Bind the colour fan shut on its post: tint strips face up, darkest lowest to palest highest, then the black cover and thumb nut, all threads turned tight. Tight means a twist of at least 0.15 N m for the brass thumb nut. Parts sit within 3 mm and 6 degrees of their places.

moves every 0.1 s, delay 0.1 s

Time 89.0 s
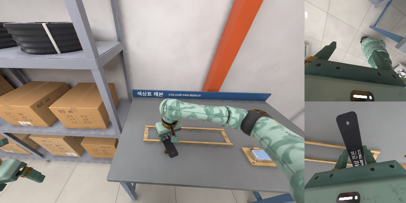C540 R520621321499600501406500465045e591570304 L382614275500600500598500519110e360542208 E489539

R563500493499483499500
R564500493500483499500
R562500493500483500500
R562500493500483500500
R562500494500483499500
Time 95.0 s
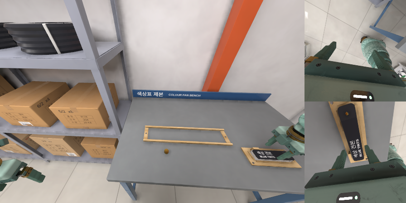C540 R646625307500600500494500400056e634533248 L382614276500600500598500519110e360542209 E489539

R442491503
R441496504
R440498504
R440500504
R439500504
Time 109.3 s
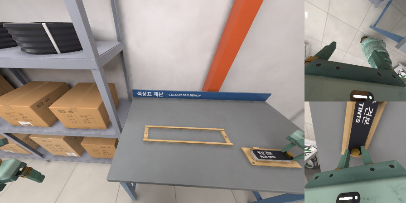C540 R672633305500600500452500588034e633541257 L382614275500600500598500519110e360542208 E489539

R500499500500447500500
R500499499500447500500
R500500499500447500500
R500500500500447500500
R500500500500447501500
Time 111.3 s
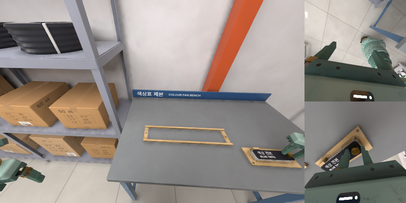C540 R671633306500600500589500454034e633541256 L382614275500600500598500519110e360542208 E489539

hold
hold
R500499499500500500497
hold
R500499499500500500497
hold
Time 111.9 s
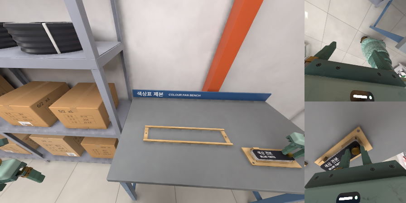C540 R671632306500600500589500455028e634541256 L382614275500600500598500519110e360542208 E489539

R500500499500500500497
hold
R500500500500500500497
hold
R500500500500512500497
R500500500500533500500
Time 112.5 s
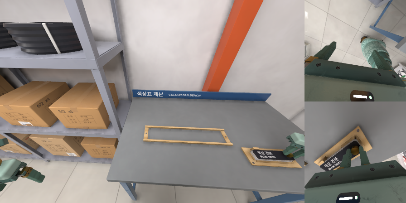C540 R672632305500600500589500455024e634541256 L382614275500600500598500519110e360542208 E489539

R500500500500547500497
R500500500500551499500
R500501500500551499500
R500501500500551500500
R500501500500551500500
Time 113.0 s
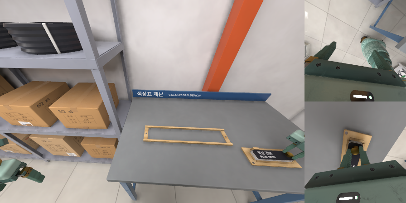C540 R672632305500600500529500404024e634540256 L382614275500600500598500519110e360542208 E489539

R500501500500552500500
R500501499500552500500
R500500499500552500500
R500500500500551500500
R500501500500551500500
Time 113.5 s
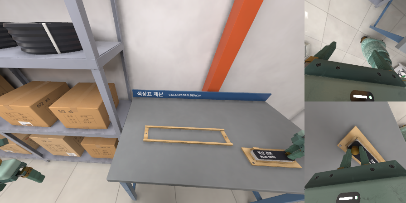C540 R672632305500600500436500423024e633540256 L382614275500600500598500519110e360542208 E489539

R500500500500551500500
R500500500499551500500
R500501500500551500500
R500501499500551500500
R500500499500552500500
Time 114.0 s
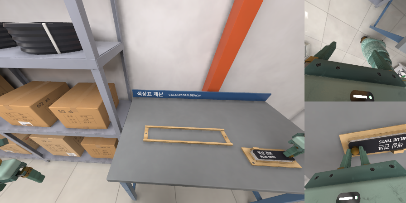C540 R672632306500600500400500508024e633540257 L382614275500600500598500519110e360542208 E489539

R499500499500552500500
R499500500500552500500
R499501500500551500500
R499500500500552500500
R499500500500551500500
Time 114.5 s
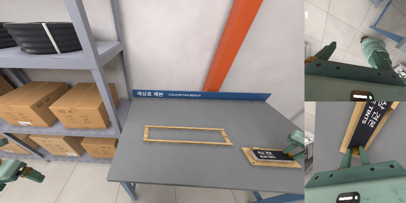C540 R672633306500600500452500588024e633540257 L382614275500600500598500519110e360542208 E489539

R499500500500551500500
R499501500500552500500
R499500500500552500500
R500500500500551500500
R500500500500551500500
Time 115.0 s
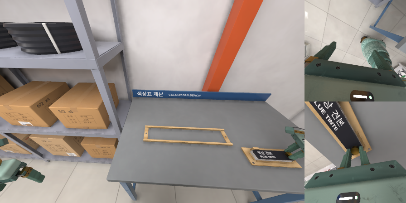C540 R672633305500600500546500589024e633539258 L382614275500600500598500519110e360542208 E489539

R500501500500551500500
R500500500500552500500
R500500500500551500500
R500501500500540500500
R500501500500520500500
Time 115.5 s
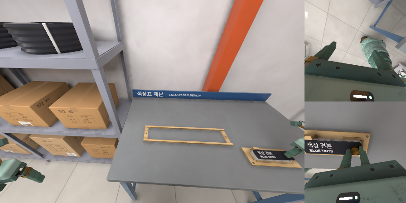C540 R672633305500600500599500513024e633539258 L382614275500600500598500519110e360542208 E489539

hold
hold
R500500500500497500509
R500500500500491500500
R500500500500473500500
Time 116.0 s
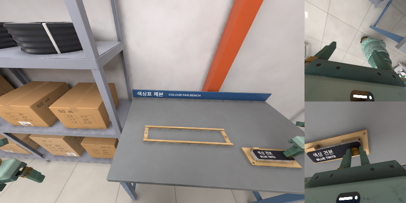C540 R672633305500600500600500496028e633539258 L382614275500600500598500519110e360542208 E489539

R500500499500456500500
R500500499500448500500
R500500500500447500500
R500499500500447501500
R500499500500447501500
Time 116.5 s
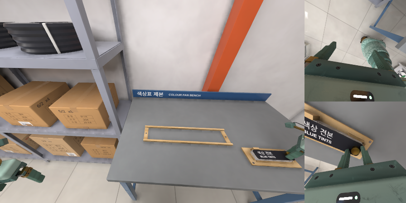C540 R672633305500600500574500567033e633540258 L382614275500600500598500519110e360542208 E489539

R500500500500447500500
R500500500500447500500
R500500499500447501500
R500500499500447501500
R500500500500447500500
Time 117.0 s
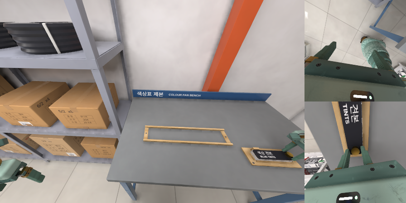C540 R672633305500600499483500598033e633540258 L382614275500600500598500519110e360542208 E489539

R500499500500447500500
R500499500500447501500
R500499500500447501500
R500500500500447501500
R500500500501446500500
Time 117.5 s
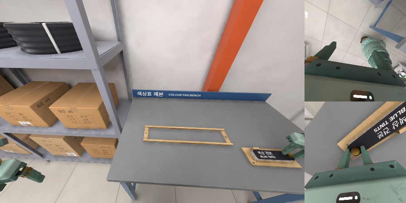C540 R672633305500600499408500538033e633540257 L382614275500600500598500519110e360542208 E489539

R500500500501446500500
R500499499500447500500
R500500499500447500500
R500500500500447500500
R500499500500447500500
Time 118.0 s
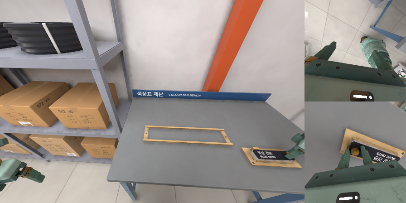C540 R672633305500600500419500442033e633540257 L382614275500600500598500519110e360542208 E489539

R500499500500447501500
R500500500500447501500
R500500500500447500500
R500499500500447500500
R500499499500447500500
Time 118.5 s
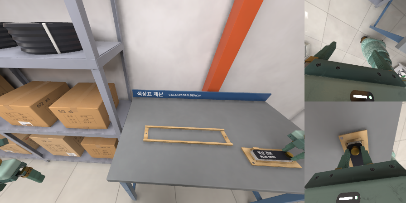C540 R672633305500600500506500400033e633541257 L382614275500600500598500519110e360542208 E489539

R500500499500447500500
R501500500500449501500
R500499500500462501500
R499499500501478500500
R499499500501489499500
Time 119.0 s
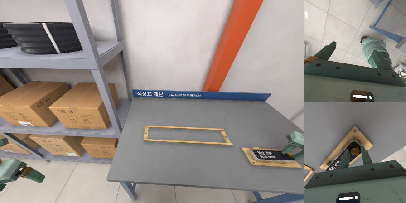C540 R672633305500600499583500444033e633541257 L382614275500600500598500519110e360542208 E489539

hold
hold
R500500500500501501497
R500499500
R500498500500500500497
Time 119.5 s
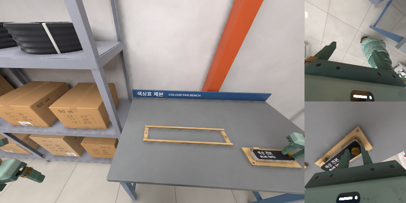C540 R671633305500600500588500452031e633540257 L382614275500600500598500519110e360542208 E489539

hold
R500499500500500500497
R500500500
R500500500500500500497
hold
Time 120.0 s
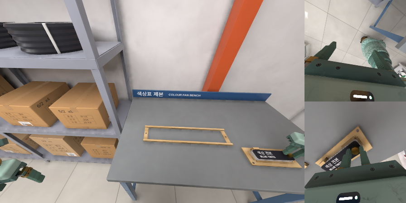C540 R672632306500600500588500452024e633540257 L382614275500600500598500519110e360542208 E489539

R499500500500503500497
R499500500500522500500
R499501500500541500497
R500501500500550500500
R500501500500552500500
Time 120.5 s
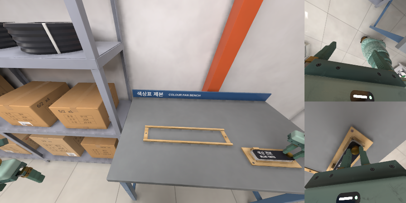C540 R672632306500600500562500421024e633540257 L382614275500600500598500519110e360542208 E489539

R500501500500552499500
R499500500500551499500
R499500500500552500500
R499501500500552500500
R500500500500551500500
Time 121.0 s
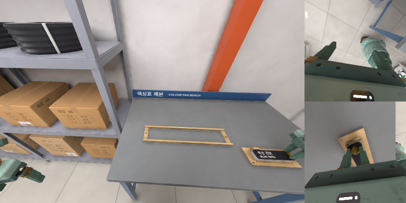C540 R672632306500600500469500405024e633540257 L382614275500600500598500519110e360542208 E489539

R500500500500551500500
R500500500500551500500
R500500500500551500500
R500500500500552499500
R500500500500552499500
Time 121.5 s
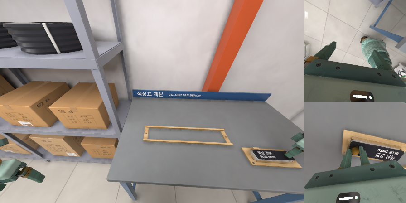C540 R672632306500600499404500472024e633540257 L382614275500600500598500519110e360542208 E489539

R500500499500552500500
R500500499501551500500
R500500500500551499500
R499500500500551499500
R500500500500551500500
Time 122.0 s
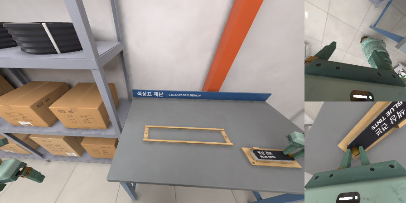C540 R672632306501600499424501565024e633539258 L382614275500600500598500519110e360542208 E489539

R500500499500552500500
R500500499500551500500
R499500500500551500500
R499500500500551499500
R500501500500551499500
